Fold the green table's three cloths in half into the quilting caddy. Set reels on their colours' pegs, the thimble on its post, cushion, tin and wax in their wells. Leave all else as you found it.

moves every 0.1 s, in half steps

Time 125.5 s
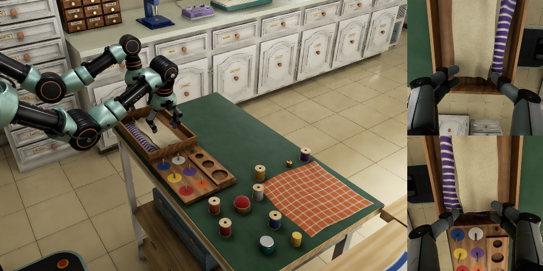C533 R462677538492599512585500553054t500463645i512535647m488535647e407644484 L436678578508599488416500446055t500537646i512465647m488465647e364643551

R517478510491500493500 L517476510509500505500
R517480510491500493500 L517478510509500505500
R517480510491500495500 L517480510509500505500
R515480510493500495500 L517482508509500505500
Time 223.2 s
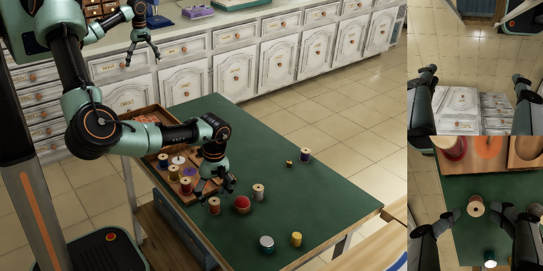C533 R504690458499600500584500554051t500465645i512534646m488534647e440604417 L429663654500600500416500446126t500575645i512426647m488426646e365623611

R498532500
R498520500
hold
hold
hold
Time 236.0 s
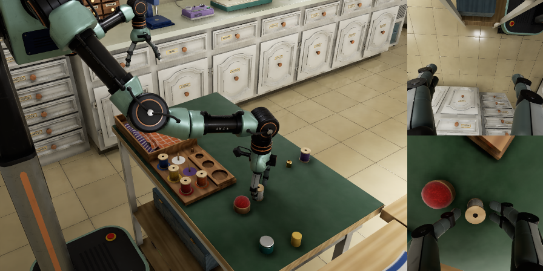C533 R537694472500600500538500593050t500466646i512533647m488533647e462615454 L429663654500600500416500446126t500575645i512426647m488426646e365623611

hold
Rt500506500i500495500m500495500
hold
Rt500506500i500494500m500495500
Rt500506500i500494500m500494500
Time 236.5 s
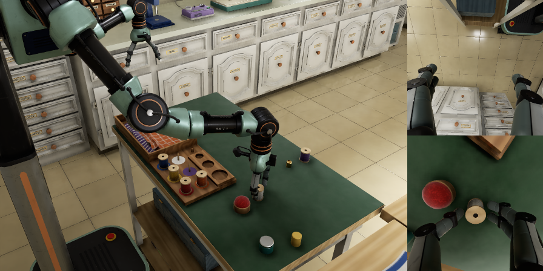C533 R537693472500600500538500593040t500472646i512528647m488529647e462615454 L429663654500600500416500446126t500575645i512426647m488426646e365623611

Rt500506500i500494500m500494500
Rt500506500i500494500m500494500
Rt500506500i500494500m500494500
Rt500506500i500494500m500494500
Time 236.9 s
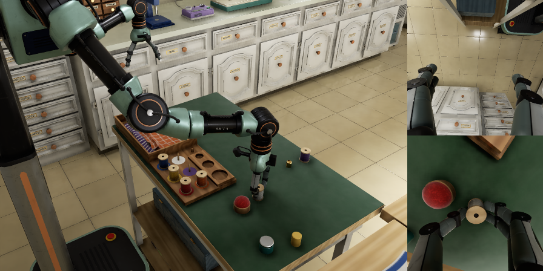C533 R537693472500600500538500593027t500478646i512521647m488523647e462615454 L429663654500600500416500446126t500575645i512426647m488426646e365623611

Rt500501500i500494500m500499500
Rt500504498i500498499m500497499
Rt500509497i500496498m500494498
Rt500513495i500494497m500491497
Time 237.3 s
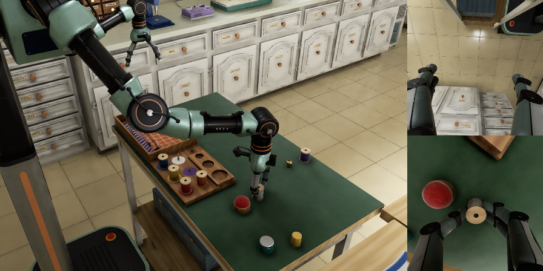C533 R537693472500600500538500593025t500479646i512520647m488522647e462615454 L429663654500600500416500446126t500575645i512426647m488426646e365623611

Rt500510497i500494498m500492498
hold
hold
R498482500
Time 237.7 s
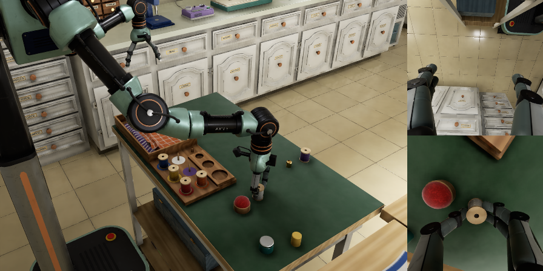C533 R537693472500600500538500593024t500480646i512519647m488522647e462615454 L429663654500600500416500446126t500575645i512426647m488426646e365623611

R496466500
R492460503
R489460505
R487462508
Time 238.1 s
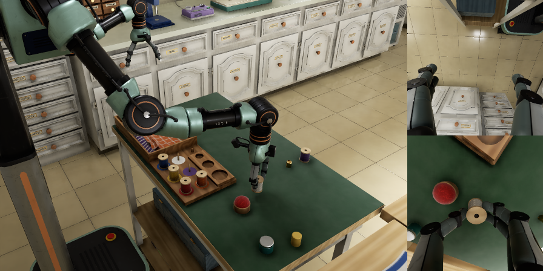C533 R536685472500600500538500593024t500480646i512520647m488522647e460615450 L429663654500600500416500446126t500575645i512426647m488426646e365623611

R481466512
R472468521500502500500
R463470528
R454472536
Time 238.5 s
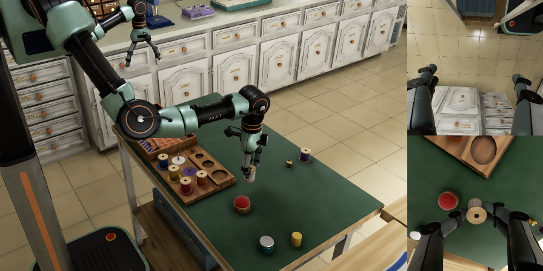C533 R530678478501600500539500592024t500480646i512520647m488522647e457616447 L429663654500600500416500446126t500575645i512426647m488426646e365623611

R450478540i500494498m500491497
R450484540t500510497i500493498
R450490540m500490497
R448494538t500511496
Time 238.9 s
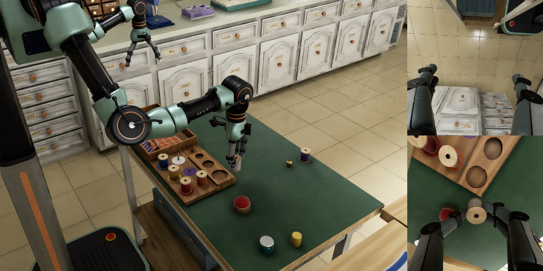C533 R519676487501600500539500592024t500480646i512519646m488522647e451620446 L429663654500600500416500446126t500575645i512426647m488426646e365623611

R446494539
R448494536i500493498
R446496537
R444496539i500492498m500490497
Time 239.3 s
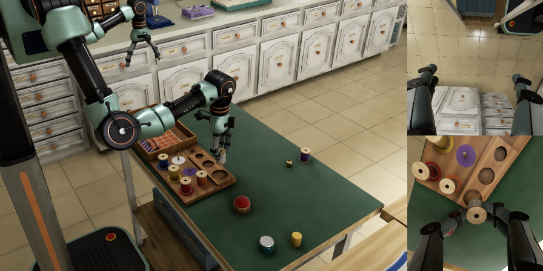C533 R508675495500600500539500592024t500480646i512519646m488522647e443624449 L429663654500600500416500446126t500575645i512426647m488426646e365623611

R442496539t500512496
R444496537
R446496535
R445498533
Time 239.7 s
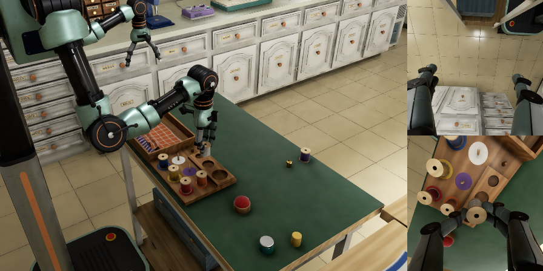C533 R496674503500600500539500592023t500480646i512519647m488522647e433629456 L429663654500600500416500446126t500575645i512426647m488426646e365623611

R449498530
R449500528
R453504526
R454506523
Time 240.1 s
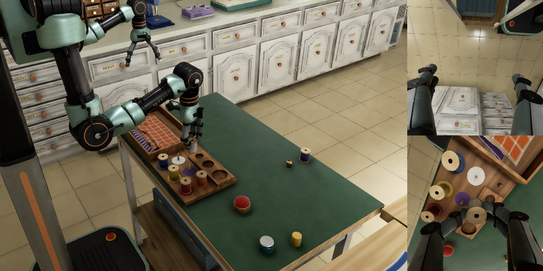C533 R485675510500600500539500592023t500480646i512519647m488522647e422633464 L429663654500600500416500446126t500575645i512426647m488426646e365623611

R456506521
R458508519
R464508516
R467508512
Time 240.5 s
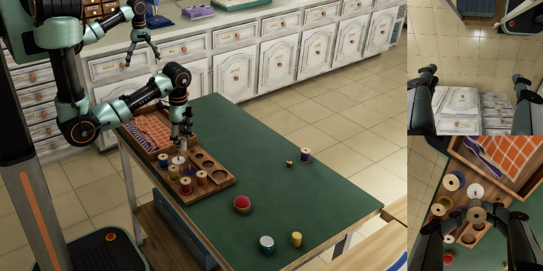C533 R477677514500600500539500592023t500480646i512519647m488522647e412633471 L429663654500600500416500446126t500575645i512426647m488426646e365623611

R471506511
R483504506
hold
hold
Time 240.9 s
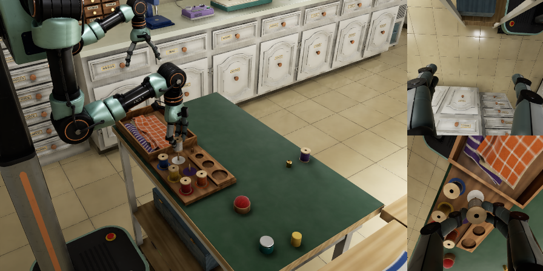C533 R474678515500600500539500592023t500480646i512519647m488522647e407633474 L429663654500600500416500446126t500575645i512426647m488426646e365623611

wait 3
R498500498
hold
hold
R500498498
hold
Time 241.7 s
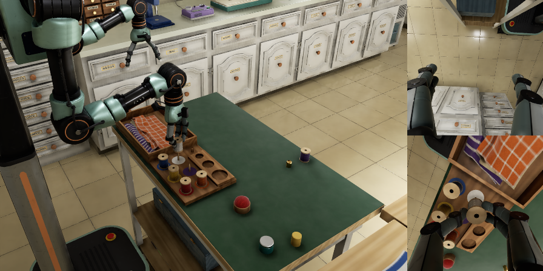C533 R474678515500600500539500592023t500480646i512519647m488522647e407633474 L429663654500600500416500446126t500575645i512426647m488426646e365623611

R500500498
R498504498
R496506498
R496508498
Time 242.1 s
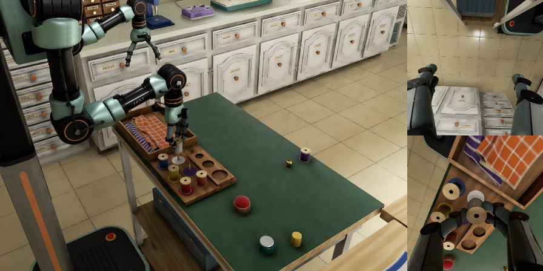C533 R474679515500600500539500592023t500480646i512519647m488522647e406633474 L429663654500600500416500446126t500575645i512426647m488426646e365623611

R496510498
R498510498
R498510498
R500510500
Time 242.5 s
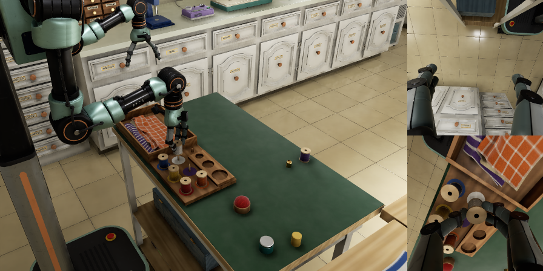C533 R473682515500600500539500592023t500480646i512519647m488522647e406633474 L429663654500600500416500446126t500575645i512426647m488426646e365623611

R500510500
R498510498
R498510498
R500510498
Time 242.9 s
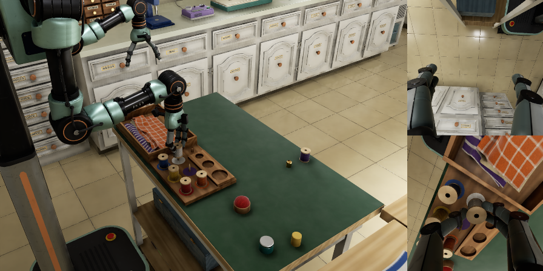C533 R473685516500600500539500592023t500480646i512519647m488522647e406633474 L429663654500600500416500446126t500575645i512426647m488426646e365623611

R500510498
R498510498
R498510498
R500510498
